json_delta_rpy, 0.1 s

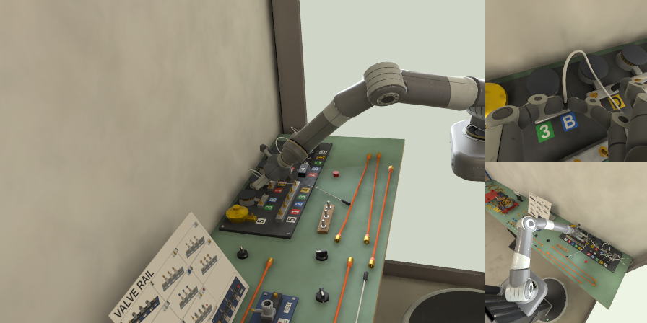R 819 25 87, 62 -30 -73, -41 -91 3, 4, tips 0 -16 158, 30 94 176, 0 12 161, -30 95 176. Base. Camera 272 1548 1019, 33 -82 -46, -94 -32 -12

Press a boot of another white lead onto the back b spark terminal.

{"arm": {"position": {"x": 0.6, "y": -0.3, "z": -3.1}, "grip": 0.00}}
